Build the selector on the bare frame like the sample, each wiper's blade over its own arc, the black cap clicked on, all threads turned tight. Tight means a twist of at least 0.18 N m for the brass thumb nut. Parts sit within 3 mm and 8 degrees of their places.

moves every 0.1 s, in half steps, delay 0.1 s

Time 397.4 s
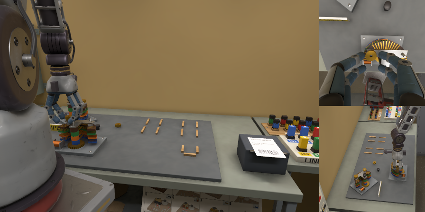C518 R422564428500600500599500512031t518477647i518524647m482523647r482477646e432420381

R517500508501380502500
R512500511499380503500
R510500515498382501500
R506500517500382500500
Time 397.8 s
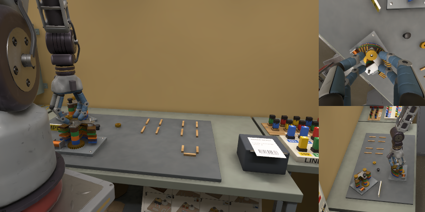C518 R426564430500600500562500579031t518477647i518524647m482523647r482477646e434421382

R504500517500380500500
R499502517500380500500
R495500518501380502500
R491500515501380502500
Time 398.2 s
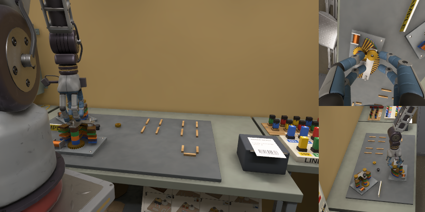C518 R426564434500600500477500597031t518477647i518524647m482523647r482477646e434422384

R489500512500380500500
R486500511500380500500
R484500508498382501500
R482500502498382501500
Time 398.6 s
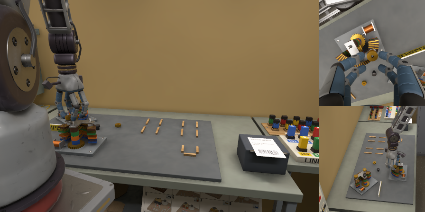C518 R424564437500600500405500532031t518477647i518524647m482523647r482477646e432423385

R482500497500380500500
R482500495501380502500
R483500492501382502500
R488500489500382500500
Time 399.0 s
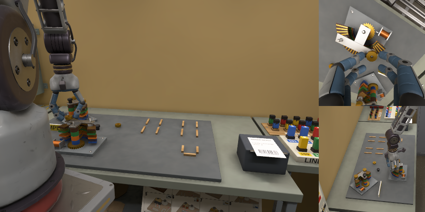C518 R420564437500600500410500456031t518477647i518524647m482523647r482477646e430423385

R490500485500380500500t500503500i500496500m500496500r500502501
R492500484498380501500t500505500i500494500m500495500r500504501
R496500486498404501500t500505500i500494499m500494500r500504500
R498500494500450500500t500505500i500495500m500495500r500506500
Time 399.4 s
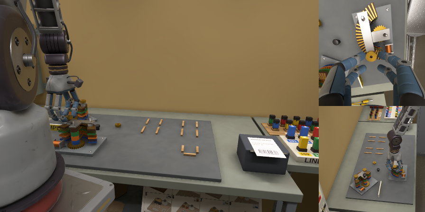C518 R418564434500600500478500402025t518479647i518521647m482520647r482479647e429423384

Rt500503498i500495498m500496498r500504498
Rt500506498i500490497m500492497r500508497
Rt500509496i500486494m500489495r500511495
R502500503500522500500m500492497
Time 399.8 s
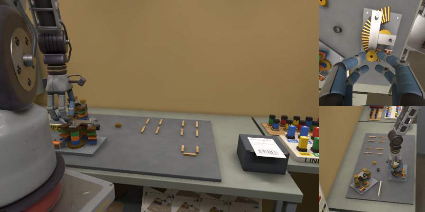C518 R418564433500600500500500400021t518481646i518518647m482514645r482485645e429422383

R502500511500570500500t500510497i500486495m500494498r500506498
R505498516500606500500
R508498516500618500500
R511500514500618500500
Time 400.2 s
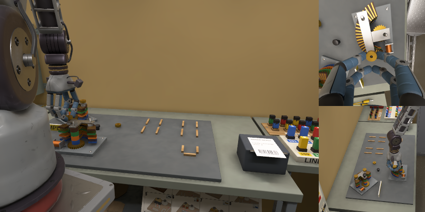C518 R418564435500600500447500415019t518482646i518518647m482506643r482493642e430423384

R514500510499618498500
R516500506499620498500
R518500503501620497500
R519500500501620497500
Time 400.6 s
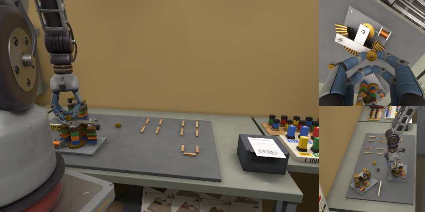C518 R421564437500600500401500489019t518483647i518518647m482506643r482493642e431424385

R518500495500620500500
R518500491500620500500
R516500488499618498500
R512500485499618498500
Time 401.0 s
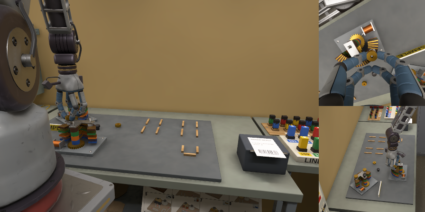C518 R425564436500600500422500563019t518483646i518518647m482506643r482493642e433423385

R508500483502620499500
R504500481502620499500
R500500481499620498500
R498500482499620498500
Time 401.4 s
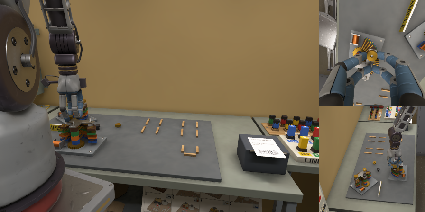C518 R426564432500600500511500599019t518483646i518518647m482506643r482493642e434421383

R494500483500618500500
R490500485500618500500
R487500487499620498500
R485500491499620498500
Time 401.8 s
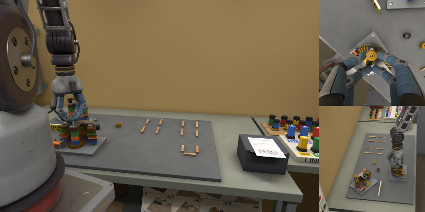C518 R425564430500600500578500563019t519482647i518517647m482506643r482493642e433421382

R482500495500620500500
R483500499500620500500
R482500502499620498500
R483500506499620498500t500506498i500493498m500499500r500501500
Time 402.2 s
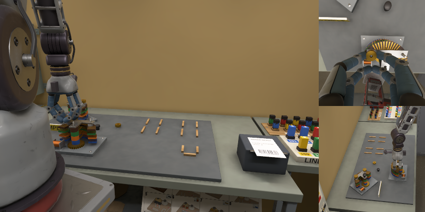C518 R421564429500600500598500478019t518481647i518517647m482506643r482493642e431421382

R486500511501620497500t500501500i500499500m500499500r500501500
R490500511502598499500t500499500i500501500m500501500r500499500
R496500505500550500500
Rt500499500i500501500m500501500r500499500
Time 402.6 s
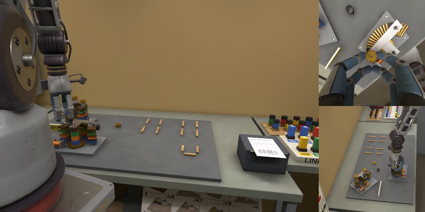C518 R418564431500600500549500413022t518480647i518518647m482507643r482492643e429421382

R500500500500502500500i500501500m500502500r500498500
Rt500496499i500504499m500505500r500495500
Rt500495499i500505500m500511502r500490502
Ri500504500m500512503r500489503
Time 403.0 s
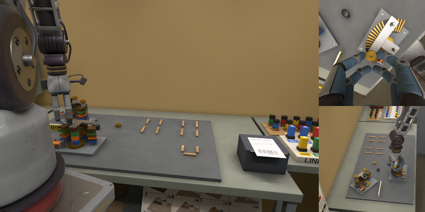C518 R418564431500600500544500410025t518478647i518519647m482509643r482490643e429422382

R502500496500468500500t500501500m500510503r500491503
R506500491500420500500t500502500r500494502
R512500490500390500500m500503501
R516500492499382503500
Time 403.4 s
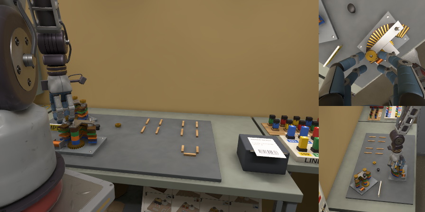C518 R419564430500600500567500426031t518476646i518523647m482521646r482479646e429421382

R517500494499380503500m500501500r500499500
R517500496500380500500m500501500
R517500501500380500500
R518500505500382500500
